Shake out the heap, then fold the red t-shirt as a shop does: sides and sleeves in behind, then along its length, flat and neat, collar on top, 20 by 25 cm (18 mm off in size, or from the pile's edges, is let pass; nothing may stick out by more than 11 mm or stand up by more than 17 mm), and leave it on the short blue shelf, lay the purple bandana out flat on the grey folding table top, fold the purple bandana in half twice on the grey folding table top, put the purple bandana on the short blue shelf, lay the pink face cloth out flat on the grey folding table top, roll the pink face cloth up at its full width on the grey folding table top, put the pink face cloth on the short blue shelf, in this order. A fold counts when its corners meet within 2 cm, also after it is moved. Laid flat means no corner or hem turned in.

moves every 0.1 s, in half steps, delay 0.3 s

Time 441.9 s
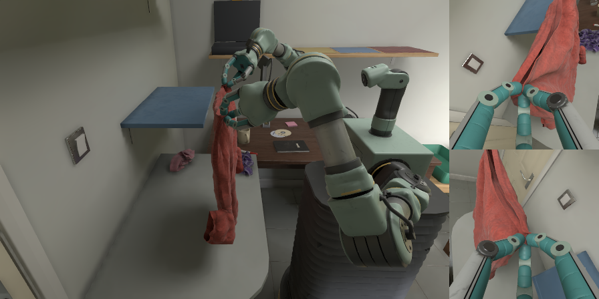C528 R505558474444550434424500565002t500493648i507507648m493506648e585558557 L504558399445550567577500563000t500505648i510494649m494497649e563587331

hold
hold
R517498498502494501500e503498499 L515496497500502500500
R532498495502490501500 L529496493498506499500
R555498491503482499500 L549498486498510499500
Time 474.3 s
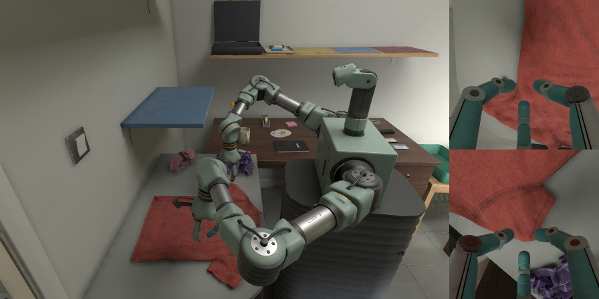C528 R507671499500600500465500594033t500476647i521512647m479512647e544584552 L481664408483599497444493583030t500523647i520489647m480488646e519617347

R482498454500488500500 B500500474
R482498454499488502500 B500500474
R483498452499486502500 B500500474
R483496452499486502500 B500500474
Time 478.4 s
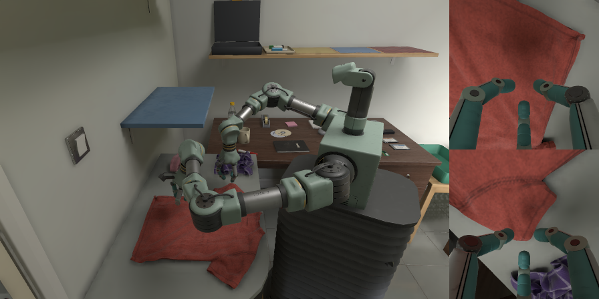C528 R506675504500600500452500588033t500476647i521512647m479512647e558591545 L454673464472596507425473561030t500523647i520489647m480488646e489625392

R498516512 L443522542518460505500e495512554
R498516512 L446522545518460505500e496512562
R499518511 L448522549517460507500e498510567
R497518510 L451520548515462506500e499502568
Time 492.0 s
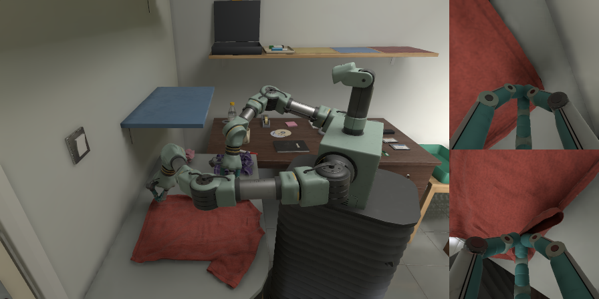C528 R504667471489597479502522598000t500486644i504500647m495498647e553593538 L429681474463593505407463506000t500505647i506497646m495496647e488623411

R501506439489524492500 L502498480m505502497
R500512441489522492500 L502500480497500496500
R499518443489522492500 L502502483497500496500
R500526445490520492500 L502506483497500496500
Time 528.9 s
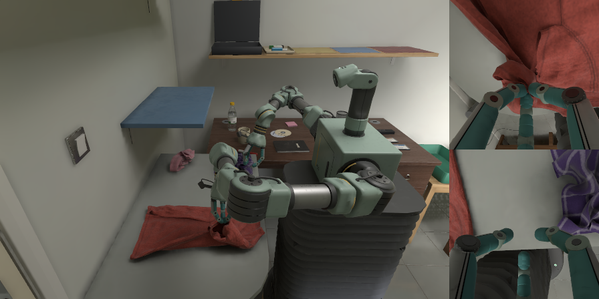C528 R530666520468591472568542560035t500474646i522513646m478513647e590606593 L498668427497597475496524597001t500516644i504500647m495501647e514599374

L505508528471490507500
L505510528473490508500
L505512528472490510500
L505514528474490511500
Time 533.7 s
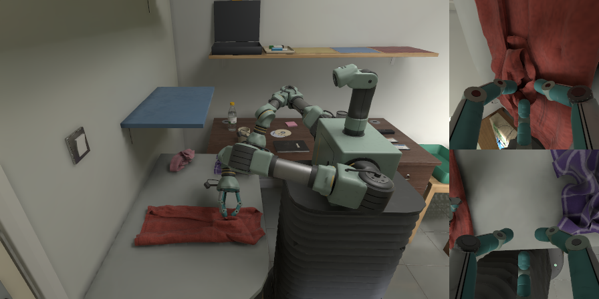C528 R530666520468591472568542560035t500474646i522513646m478513647e590606593 L503683451496570429460564566032t500526646i520489646m480488646e518608432

L503494504
L503494504
hold
hold
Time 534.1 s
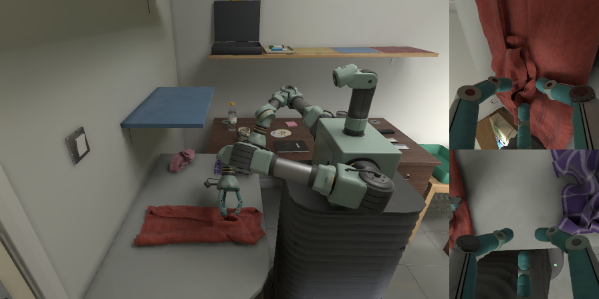C528 R530666520468591472568542560035t500474646i522513646m478513647e590606593 L503683452496570429460564566039t500527646i524487646m476486647e518608432

hold
L504488505
L503478511e506494510
L504460518504500500500e505482507
L503450515509500500500
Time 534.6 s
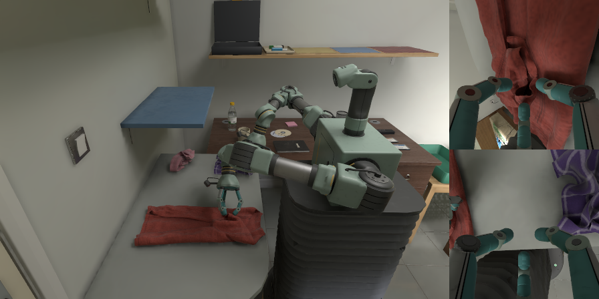C528 R530666520468591472568542560035t500474646i522513646m478513647e590606593 L503682453496570429460564566039t500527646i524487646m476486647e518607433

L501448507520498502500
L497454494530498503500
L492458482538498505500
L488460473542498507500
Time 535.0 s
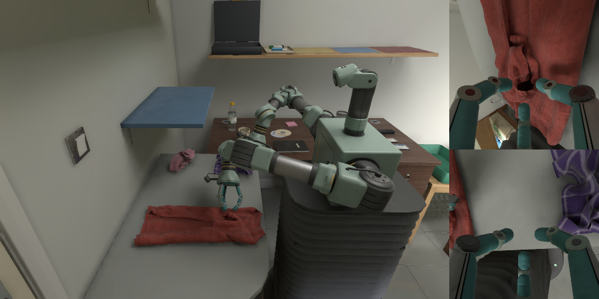C528 R530666520468591472568542560035t500474646i522513646m478513647e590606593 L503677455495572431460563567039t500527646i524487646m476486647e519605434

L483462464542498507500
L480464457543498505500
L476468448541498504500
L473472442538498505500
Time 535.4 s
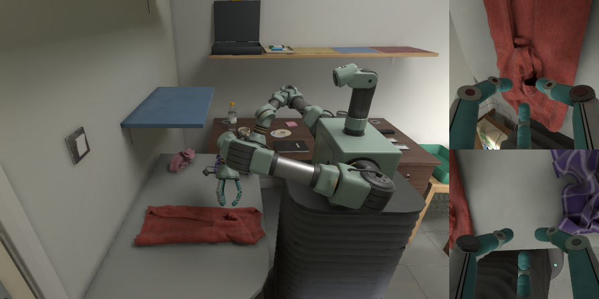C528 R530666520468591472568542560035t500474646i522513646m478513647e590606593 L502671455495582443459550576039t500527646i524487646m476486647e515599420

L471476436537498504500
L474482436534498505500
L479486443528498504500e508526397
L484490455519498503500
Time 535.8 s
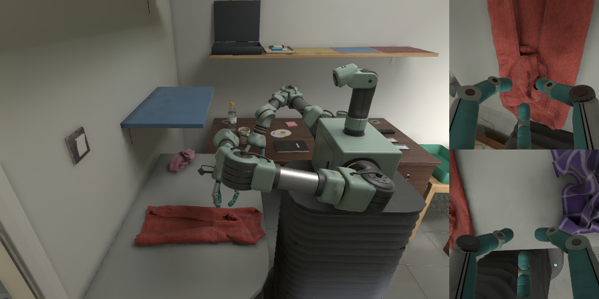C528 R530666520468591472568542560035t500474646i522513646m478513647e590606593 L498666448492593465457529585039t500527646i524487646m476486647e512599397

L492494473511500501500
hold
L502498496
hold
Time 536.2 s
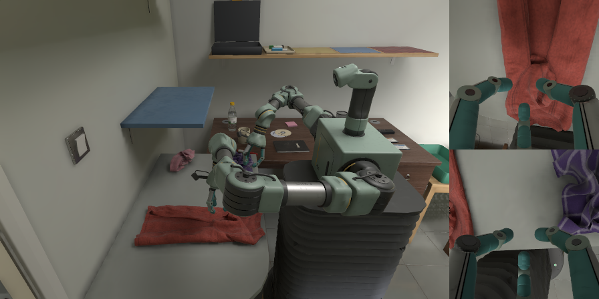C528 R530666520468591472568542560035t500474646i522513646m478513647e590606593 L493663438490598484455510589039t500527646i524487646m476486647e513602379

hold
hold
L507500504503504499500t500501500i501499500m499499500
L515506510505510496500
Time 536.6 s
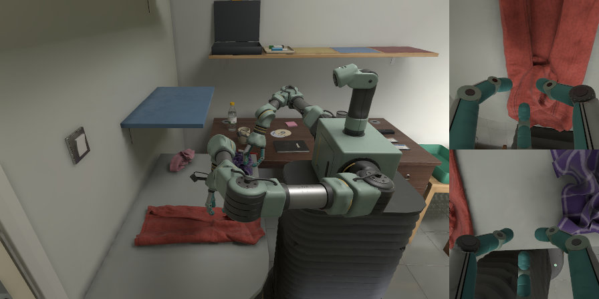C528 R530666520468591472568542560035t500474646i522513646m478513647e590606593 L492663437490598486456508589039t500527646i524487646m476486647e513603376

L523512520508520493500
L530520523509526491500
L533524527512530491500
L536528526513532489500
L534530525513532489500
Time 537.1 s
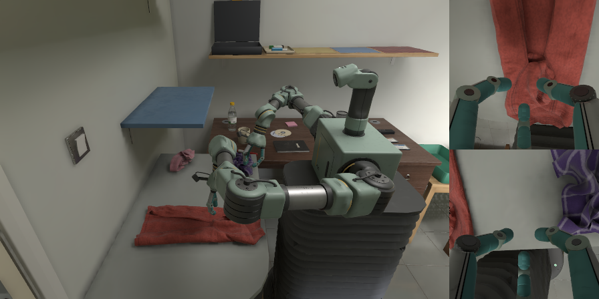C528 R530666520468591472568542560035t500474646i522513646m478513647e590606593 L495665439492599489462507592041t500528646i525486646m475486647e513604376

L534534525511532488500
L530536523509524491500
L530540521506516494500
L522544514
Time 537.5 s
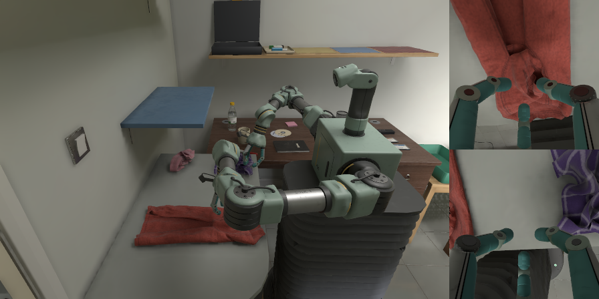C528 R530666520468591472568542560035t500474646i522513646m478513647e590606593 L500669444496600496478503597041t500528646i525486646m475485647e512609376

L516546509
L508542502
L503534499
L502520496
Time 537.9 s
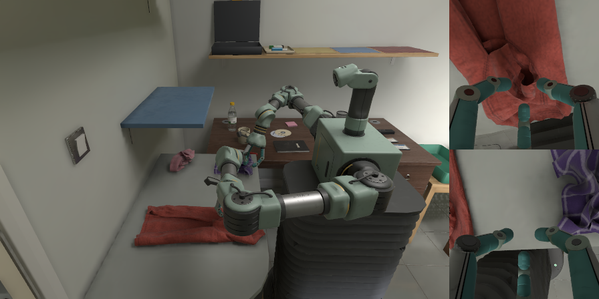C528 R530666520468591472568542560035t500474646i522513646m478513647e590606593 L505677448500600500489500599041t500528646i525486646m475485647e512615377

hold
hold
hold
Lt500496500i497502500m504502500
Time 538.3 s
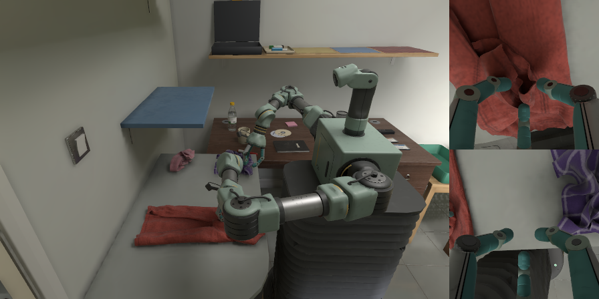C528 R530666520468591472568542560035t500474646i522513646m478513647e590606593 L505683448500600500489500599041t500528646i525486646m475485647e512619378

Lt500495500m504503500
Lt500495500i496502500m504503500
Lt500495500i496502500m505503500
Lt500495500i496502500m505502500
Lt500495500i496502500m505502500
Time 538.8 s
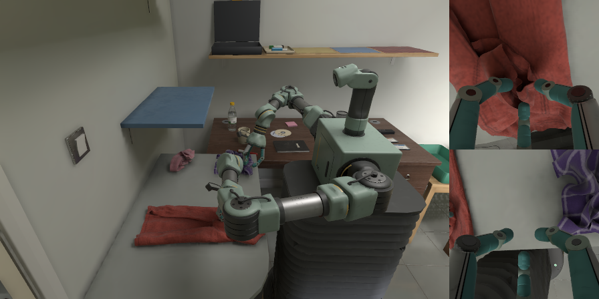C528 R530666520468591472568542560035t500474646i522513646m478513647e590606593 L505683448500600500489500599036t500525646i523487646m477487647e512619378

Lt500495500i496502500m505503500
Lt500495500i496502500m505503500
Lt500495500i496502500m505503500
Lt500495500i496502500m505503500
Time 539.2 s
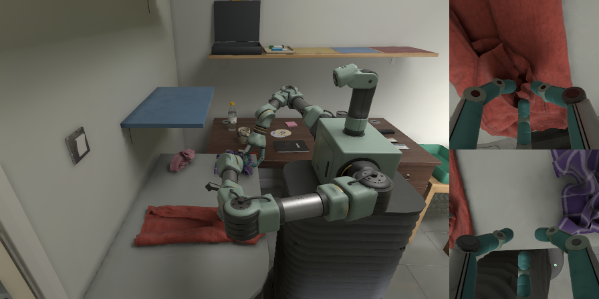C528 R530666520468591472568542560035t500474646i522513646m478513647e590606593 L505683448500600500489500599023t500518646i518489646m483490647e512619378

Lt500495500i496503500m505503500
Lt500495500i496503500m505503499
Lt500495500i496503500m505503499
Lt500495500i495503500m505503500
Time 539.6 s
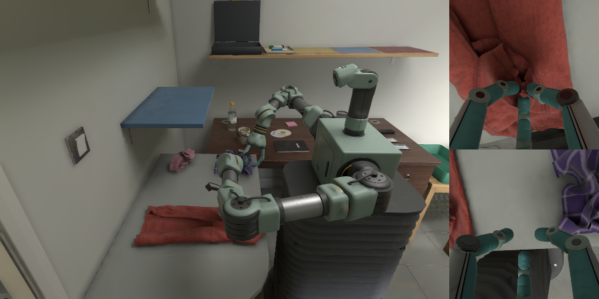C528 R530666520468591472568542560035t500474646i522513646m478513647e590606593 L505683448500600500489500599011t500512647i513492646m489493647e512619378

Lt500494500i495503500m505503500
Lt500493499i494504499m506504499
Lt500496498i493504498m503503498
Li492505498
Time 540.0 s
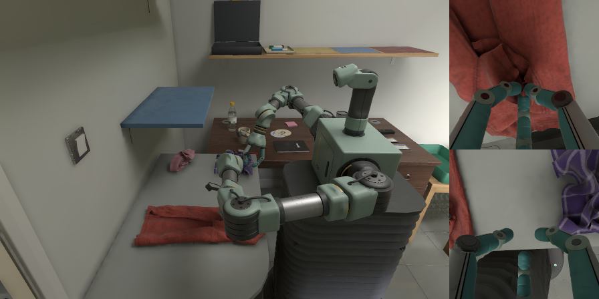C528 R530666520468591472568542560035t500474646i522513646m478513647e590606593 L505683448500600500489500599005t500509648i511494648m492495648e512619378

Lt500486493i485508491m516510490
Lt500476487i475514481m526516481
Lt500470480i468518471m534520471
hold
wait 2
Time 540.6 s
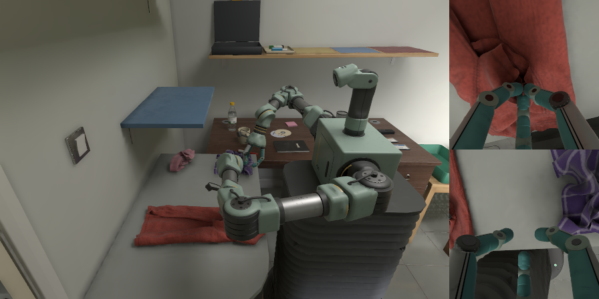C528 R530666520468591472568542560035t500474646i522513646m478513647e590606593 L505683448500600500489500599001t500507648i508494649m494494648e512619378

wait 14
L504496505
L507494513
L510494519
L512494520
L512496520
L512496520
L510500519
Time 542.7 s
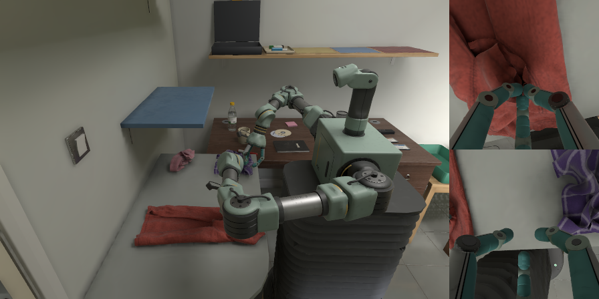C528 R530666520468591472568542560035t500474646i522513646m478513647e590606593 L506683450500600500489500599001t500507648i508494648m494494648e511619380

L510502519
L511506517502500501500
L511508517
L510510515
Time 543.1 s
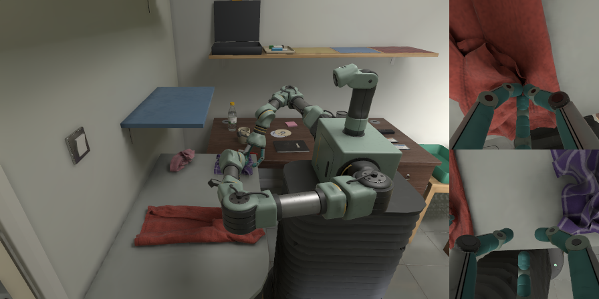C528 R530666520468591472568542560035t500474646i522513646m478513647e590606593 L508682453500600500489500599001t500507648i508494648m494494648e511619383

L508512514
L507508508
hold
hold
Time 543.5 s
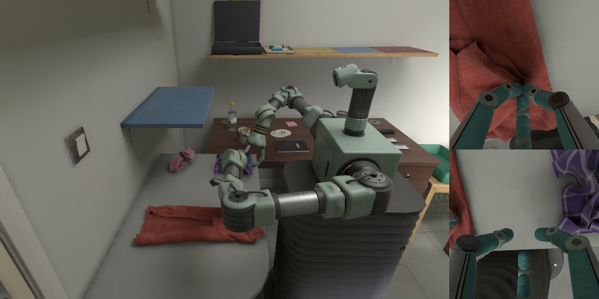C528 R530666520468591472568542560035t500474646i522513646m478513647e590606593 L509684456500600500489500599001t500507648i508494648m494494648e511621386

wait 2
L503498495
L502498492
L501498489
L500498488498500499500
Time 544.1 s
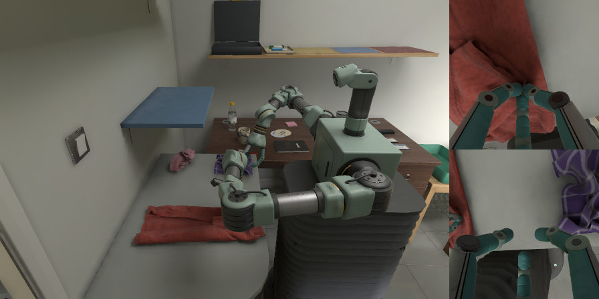C528 R530666520468591472568542560035t500474646i522513646m478513647e590606593 L510685458500600501489499599001t500507648i508494648m494494648e511622387

L500498488
L501496489
hold
L503496495
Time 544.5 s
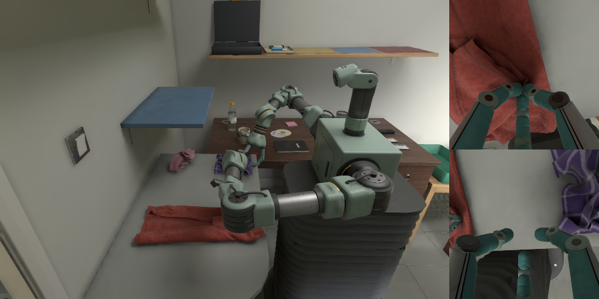C528 R530666520468591472568542560035t500474646i522513646m478513647e590606593 L510685457500600500489500599001t500507648i508494648m494494648e511622386

L502498496
hold
hold
Lt500473482i469519473m531521473
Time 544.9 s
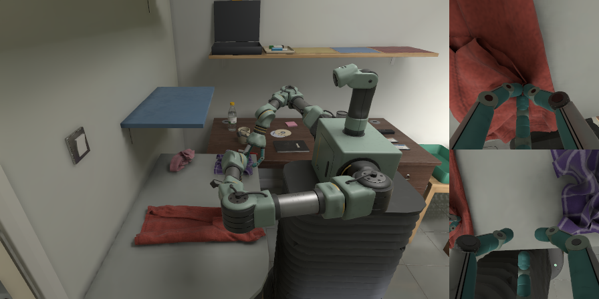C528 R530666520468591472568542560035t500474646i522513646m478513647e590606593 L509685456500600500489500599001t500507648i508494648m494494648e511621385

L501496498t500484489i479513483m520515483
Lt500504496i499502494m500503494
L501494498t500516498i511494498m486495498
L504494497t500518500i513492500m484493500
L504494497t500515501i513492502m485492502
L504494497t500505501i506497501m494496501
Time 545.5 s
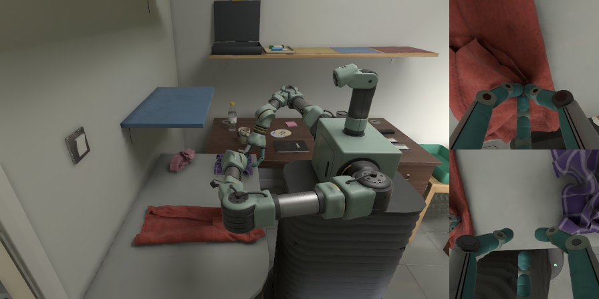C528 R530666520468591472568542560035t500474646i522513646m478513647e590606593 L509685455500600500489500599002t500508647i509495647m493495647e511621385

L501494498
L501494498t500498500
L501494498
hold
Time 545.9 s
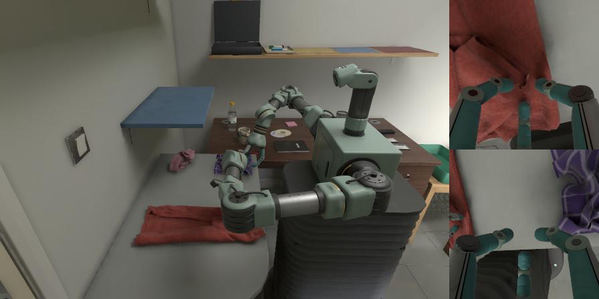C528 R530666520468591472568542560035t500474646i522513646m478513647e590606593 L510684455500600500489500599035t500526647i522488647m478488646e511621385

L501494498
Li499500500
hold
hold
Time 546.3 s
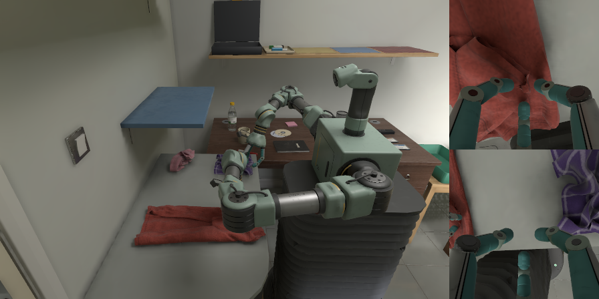C528 R530666520468591472568542560035t500474646i522513646m478513647e590606593 L509684455500600500489500599034t500524647i522488647m478487646e511620385

L501482498e500500500
L498464495502498501500
L488450489503490504500
L475448479503478506500
L455454471504466509500
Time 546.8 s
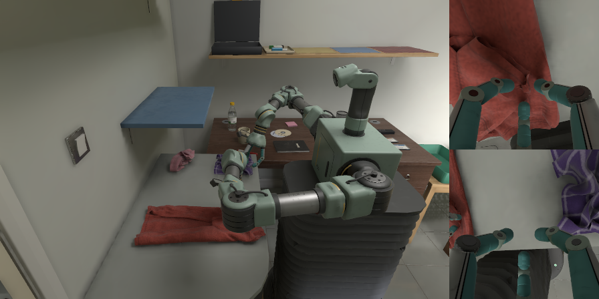C528 R530666520468591472568542560035t500474646i522513646m478513647e590606593 L509683455500600500489500599033t500524647i521488647m478487646e511620385

L438464464504460509500
L422472460503458511500
L416478458504458509500
L412482457504460509500
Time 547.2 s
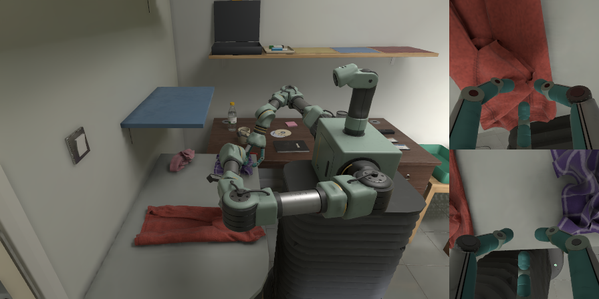C528 R530666520468591472568542560035t500474646i522513646m478513647e590606593 L505675453497600501479498598033t500524647i521488647m478487646e511616382

L409484457504464509500
L408486456503466511500
L407488458503466511500
L407492461504464509500
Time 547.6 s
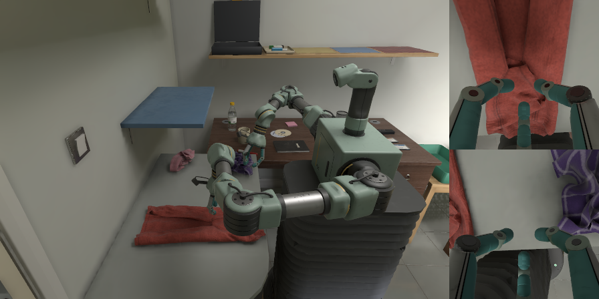C528 R530666520468591472568542560035t500474646i522513646m478513647e590606593 L491672447492600502456494590033t500524647i521488647m478487646e512614376

L408494464504462509500
L411496467506460510500
L416498470508458511500
L420500472512458511500
